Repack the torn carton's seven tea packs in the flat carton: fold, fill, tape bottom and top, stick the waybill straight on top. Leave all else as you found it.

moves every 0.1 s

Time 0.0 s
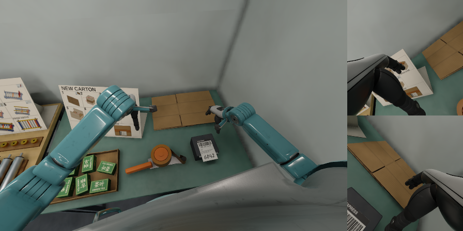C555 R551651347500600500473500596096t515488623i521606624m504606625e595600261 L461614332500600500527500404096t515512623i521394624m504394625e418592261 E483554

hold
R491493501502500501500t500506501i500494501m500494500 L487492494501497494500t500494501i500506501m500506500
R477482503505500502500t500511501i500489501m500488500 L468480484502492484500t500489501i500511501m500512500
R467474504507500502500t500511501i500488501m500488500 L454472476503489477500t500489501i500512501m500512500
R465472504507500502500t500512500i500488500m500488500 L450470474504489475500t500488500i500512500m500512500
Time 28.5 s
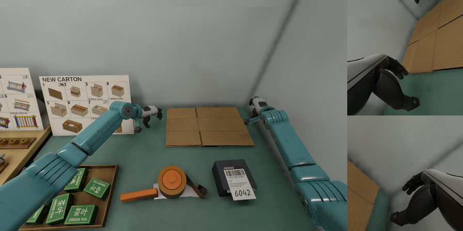C545 R606626385521586547512451586060t515510625i521584626m504585625e588594270 L475633374506598521428519433060t515491624i521416625m504416625e423588284 E500544

hold
hold
R500508501 L501507500
R499515501 L502514500
R499518501 L502517501
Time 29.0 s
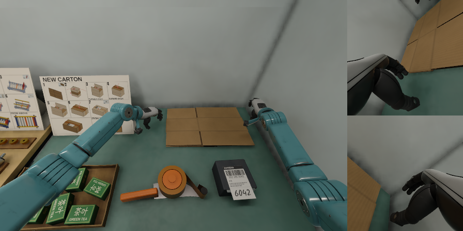C545 R606628386521586547512450586060t515510625i521584626m504585625e587594271 L476635374506598521428519433060t515491624i521416625m504416625e424588285 E500544

R500517501 L501516501
R500517500 L502516501
R500518501 L502517501
R500518501 L502517501
R499517501 L501515501
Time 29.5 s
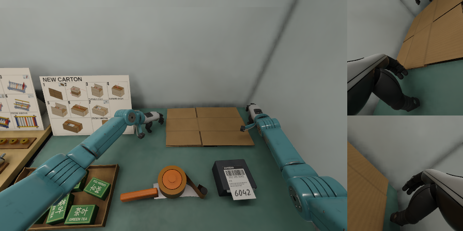C545 R606638386521586547512450586060t515510625i521584626m504585625e584594273 L477643375506597522429520433061t514492624i521416625m504416625e428589285 E500544

R499511501 L500516500t501499501
L499516499t502497501
hold
Lt502495501
L498515498
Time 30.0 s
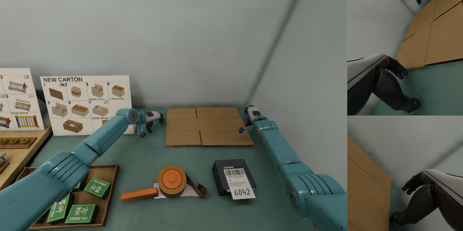C545 R605640387521586547512450586060t515510625i521584626m504585625e583594275 L477643376505598521429518432062t514493624i521416625m504416625e430588287 E500544

R501501502 L499508498t502495501
R502500503 L499501498501500499500t502495501
R501499503t500499500 L501497498501499503500t502495501
L504495498501498508500
R500499500 L504496499500498512500t500501500
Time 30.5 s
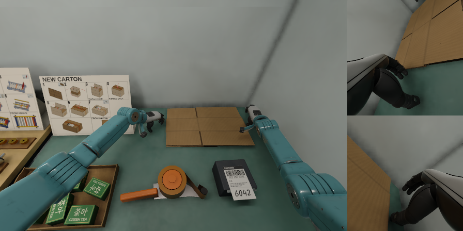C545 R606640386521586547512451586060t515509625i521584626m504585625e583593274 L477643374500598520429514432057t516488625i521416625m504416625e429588286 E500544

L504499499499497515500t499503499
L505502500499496515500
L505502499500497514500
R498500500 L506504499500498509500t499501500
R495500500 L506505500500499504500
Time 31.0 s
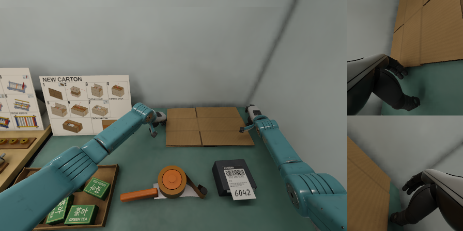C545 R606640387521586547512450586060t515509625i521584626m504585625e583593274 L479643374474595519431496427060t515490624i521416625m504416625e436586288 E500544

R493501500 L507504500
R493501499 L507502500
R495500499 L505502500i500499500
R497500500
hold
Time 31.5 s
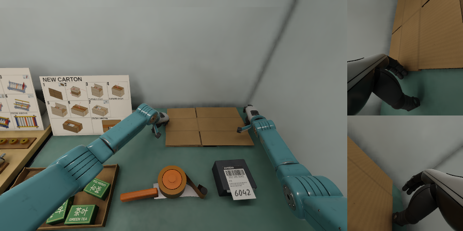C545 R603640387521586547512450586060t515509625i521584626m504585625e581595274 L481644374473594519431495427060t515491624i521417625m504416625e439585289 E500544

hold
Rt501500500
Li500498500
hold
R498500501
R497500501
Li500497500
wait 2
R498501500t503500500 Li501497501
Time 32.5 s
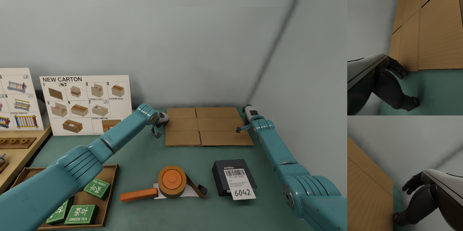C545 R602640387521586547512450586060t514509624i521584626m504585625e581595274 L481644374473594519431495427060t515491624i520417625m504416625e439585289 E500544

R497501500
L500501500
Rt504500500 Li502496500
Rt505499500
hold
R497500500t506499500 L499502498
R490500496499500500500 L492502493
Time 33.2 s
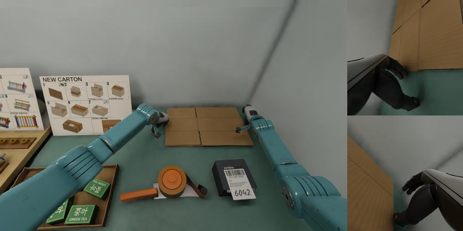C545 R602640387521586547512450586060t513510624i521584626m504585625e581595273 L481644374473594519432495427060t515491624i521416626m504416625e439586289 E500544

R482501492497499500500t507499500 L485501487i501496499
R478501489496499500500 L481501484499499501500
R478501489495500501500 L481501483
R478502490495500501500 L482501484i502497500
R477502490496499500500 L482501484500500499500
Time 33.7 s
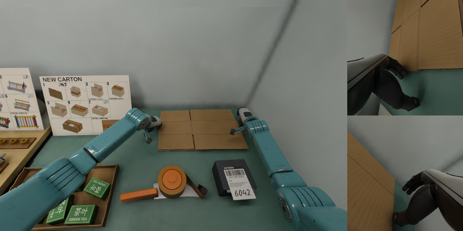C545 R592640382520589541510456589060t515510624i521584626m504585625e578600268 L471644367472594519433495426061t515491624i521415625m504416625e426591283 E500544

R477501489496499500500t506498501e495507492 L482501484500499499500
R477501489495500500500e495506493 L482501483
R477502489495500501500e493506494 L482501483499500500500
R477502489495499501500t506499500 L481501484499500500500
R477502489495499500500 L482501484499500500500
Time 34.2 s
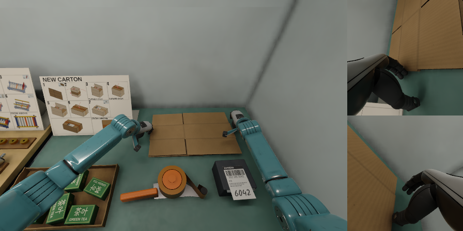C545 R581641376520592534508464593060t515509625i521584626m504585625e575603265 L460644359472594519434495425060t515491624i521416625m504416625e414594275 E500544

R477502489495500500500e494504496 L482501484499499500500
R477502489496500500500e498503497 L482501484
R477502489496500500500t506499500e497503497 L482501483i502496501
R477502489495499501500 L482501483499500500500
R478501490495499501500e496502499 L482501485
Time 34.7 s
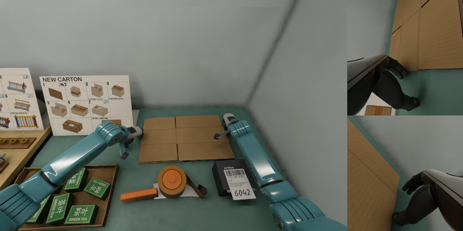C545 R570642370520594527507471596060t515509625i521584626m504585625e574605263 L450644351472594518435495424061t515491624i521415626m504416625e403595267 E500544

R490500494e500500499 L488501490
R502499498e504499500 L493500495
R509498500 L496499498i501498499
R511498501t502500500 L495498499i500500499
R508498501t497501500 Li500502499
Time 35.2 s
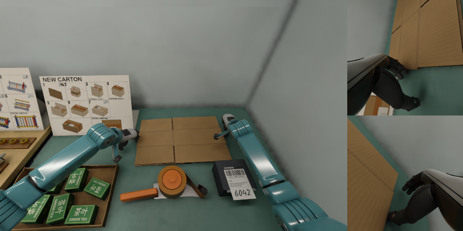C545 R570641369519595525507474596061t521508625i521584626m504585625e576605262 L445643348472594517435495424062t515491624i522413625m504416625e399594265 E500544

Rt495501500 Li499503500
hold
hold
Rt499500500
Rt499500500e490504498
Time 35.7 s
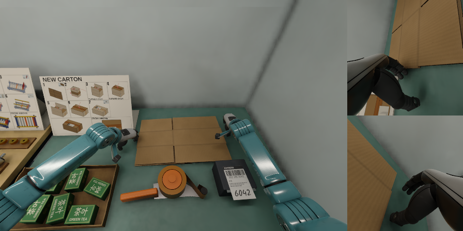C545 R571641369519595525507474596060t516509625i521584626m504585625e576605262 L445643348472594517435495424061t515491624i522415625m504416625e399594265 E500544

Re483506497
hold
hold
R501500500
hold
hold
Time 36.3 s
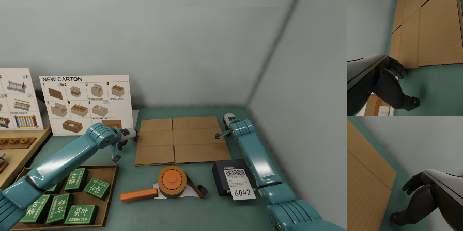C545 R571641369519595525507474596060t515509625i521584626m504585625e572606262 L445643348472594517435495424061t515491624i522415625m504416625e399594265 E500544

R501500500501498507500 L498500501497500496500
R503500500501497515500 L497500503493500492500
R505500500501496519500 L496499504492500491500
R504500500501495519500 L497500503492500490500
R504500500501495519500 L496500502492500490500
